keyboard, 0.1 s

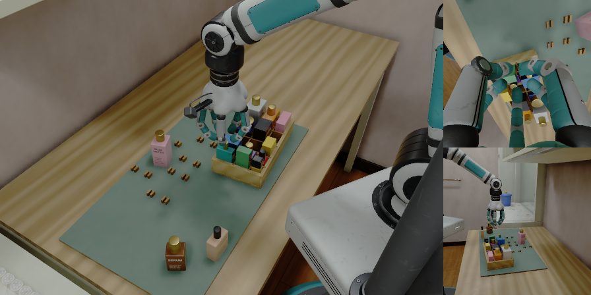R 11 603 688, 1 100 0, 13 0 99, 31, tips 0 -23 147, 22 -7 146, 14 19 147, -14 19 147, -23 -7 146. Base. Camera 1545, 1 69 73, 100 -1 0

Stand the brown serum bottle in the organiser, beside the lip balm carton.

> a10 f2 s24 q1
